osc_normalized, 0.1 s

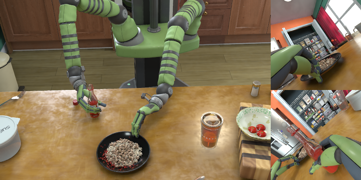R 714 -384 58, 56 78 -29, 81 -58 0, 22, tips 14 25 148, 23 65 143, 6 59 145. L 893 -239 27, 57 -44 -69, -55 43 -72, 8, tips 15 -26 147, 23 -49 144, 6 -50 144. Camera 1958 -346 1139, -77 8 -63, 13 99 -3

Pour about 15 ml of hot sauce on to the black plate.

[0.000, 0.000, 0.000, 0.000, 0.000, 0.000, 0.92, -0.001, 0.016, -0.004, -0.004, -0.022, -0.013, -0.002, -0.022, -0.015, 0.000, 0.000, 0.000, 0.000, 0.000, 0.000, 1.00, 0.000, 0.000, 0.000, 0.000, 0.000, 0.000, 0.000, 0.000, 0.000]
